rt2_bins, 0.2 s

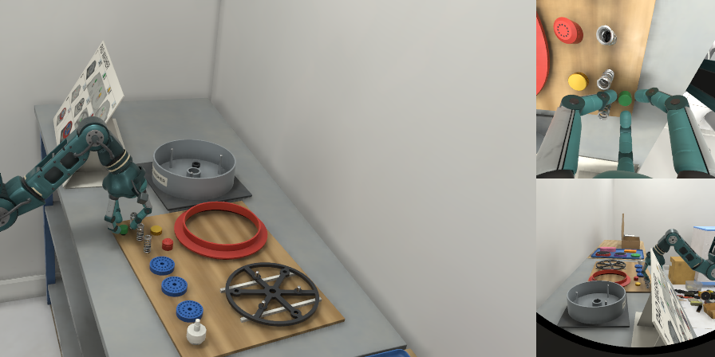R 415 -1 42, 0 0 -100, -96 29 0, 32, tips 0 -24 152, 21 12 152, -21 12 152. Base. Camera 108 -1301 945, 40 78 -49, 91 -39 13

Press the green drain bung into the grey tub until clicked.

0 128 128 123 128 128 128 206 128 128 129 128 128 128 128 128 128 128 128 128
